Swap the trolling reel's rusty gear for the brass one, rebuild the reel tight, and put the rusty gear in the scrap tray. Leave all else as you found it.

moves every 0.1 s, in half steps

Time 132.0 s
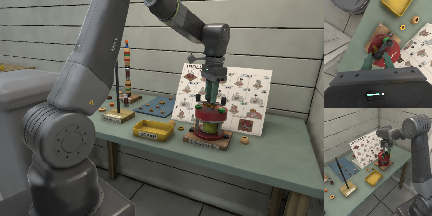C519 R546561450500600500473500596033e481460400

R497502499500618500500
R498500501500618500500
R500500500500618500500
R499502498500620500500
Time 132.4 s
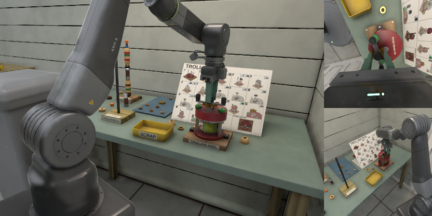C519 R546561450500600500567500574033e481460400

R499502498500620500500
R499500498500618500500
R500500500500618500500
R500502500500618500500
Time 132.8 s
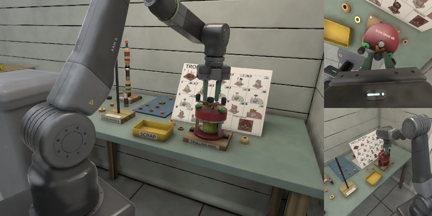C519 R546561450500600500600500494033e481460400

R499502498500618500500
R499502498500620500500
R499502498500620500500
R500502500500618500500
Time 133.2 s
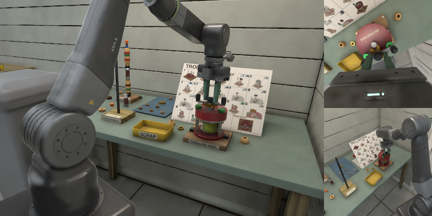C519 R546561450500600500566500425033e481460400

R500500500500618500500
R499500498500618500500
R499502498500618500500
R499502498500620500500
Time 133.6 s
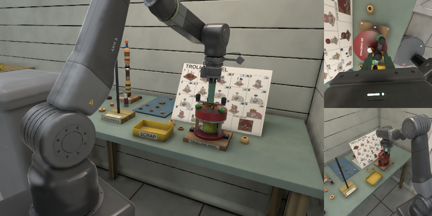C519 R546561450500600500484500401033e481460400

R498502501502620499500
R498500501502618499500
R499500498500618500500
R499502498500618500500
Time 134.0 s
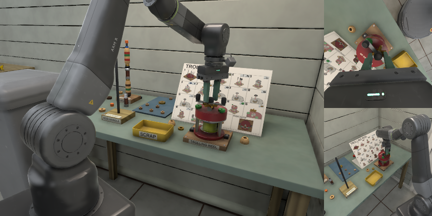C519 R546561450500600500408500461033e481460400

R499502498500618500500
R500502500500620500500
R500502500500612500467
R499502498502572499500
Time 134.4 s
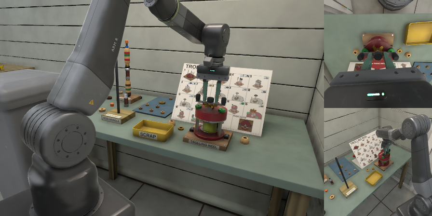C519 R546561450500600500409500541033e481460400

R499500498502522499500
R499500498500458500500
R500500500500406500500
R500500500500384500500
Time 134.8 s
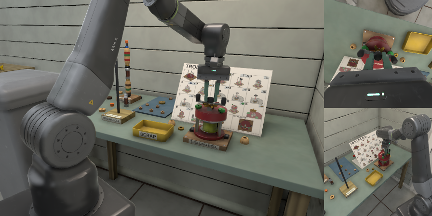C519 R546561450500600500400500502024e481460400

R500500500500380500500
R500500500500380500500
R500500500500382500500
R500500500500382500500
